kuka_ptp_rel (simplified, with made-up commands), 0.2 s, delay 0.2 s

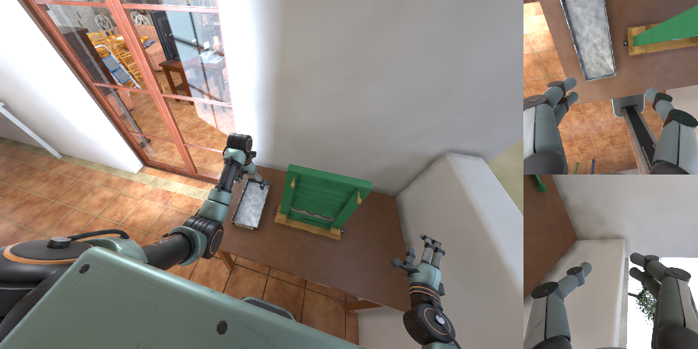R joints -37 33 118 -62 -31 96, 452 -411 399, 94 -28 -20, 18 -8 98, 54, tips 0 -36 145, 12 35 146, -12 35 146. L joints 28 -1 83 5 -107 81, 567 211 352, 6 -9 -99, -19 -98 7, 99, tips 0 60 146, 12 -56 147, -12 -56 147. Torso joints 937. Base. Head 17 50. Camera 126 21 980, 61 19 -77, 29 -96 0

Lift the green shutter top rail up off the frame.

R: PTP_REL {A1 4.50, A2 2.44, A3 2.26, A4 20.89, A5 -3.88, A6 -14.25}
R: GRIP(54.5)
L: PTP_REL {A1 1.71, A2 -0.12, A3 -1.04, A4 3.35, A5 0.67, A6 -4.68}
L: GRIP(72.2)
L: SET_thumb({thumb_x 0.0, thumb_y -5.1, thumb_z 0.0})
L: SET_index({index_x 0.0, index_y 6.6, index_z 0.0})
L: SET_middle({middle_x 0.0, middle_y 6.6, middle_z 0.0})
